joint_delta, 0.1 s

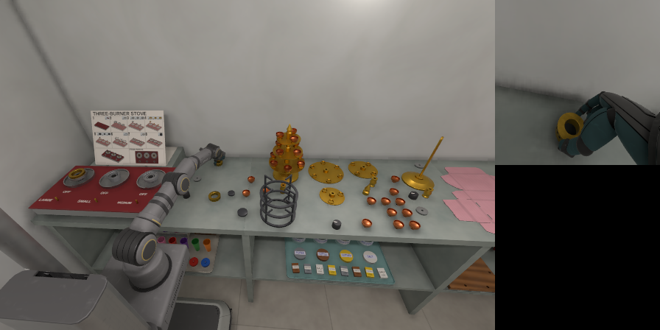R joints 12 74 -7 31 19 35 14, 744 -121 878, 17 30 -94, 87 -50 0, 29, tips 13 10 104, 13 67 106, 5 37 60. Torso joints 533. Base. Camera -304 -417 1678, 78 9 -61, 8 -100 -4

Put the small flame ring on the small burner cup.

R498480498511498508503485t501515498i502485498m500500497 B500500500
